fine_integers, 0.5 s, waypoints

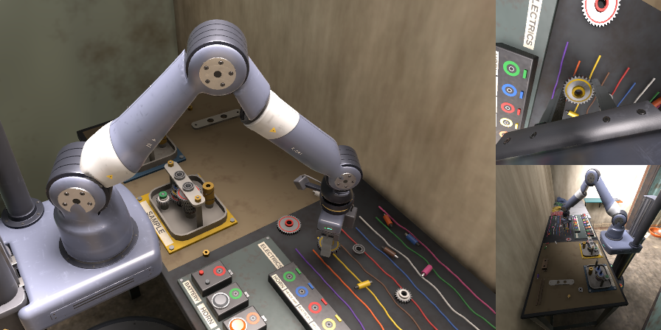R 497 -240 67, 1 0 -100, 78 62 1, 47. Base. Camera -48 -752 939, 40 63 -67, 85 -53 1
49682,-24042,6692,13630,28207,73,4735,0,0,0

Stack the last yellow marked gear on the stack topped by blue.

43635,-7022,10517,13969,28106,21,3762,-8,-8,-1
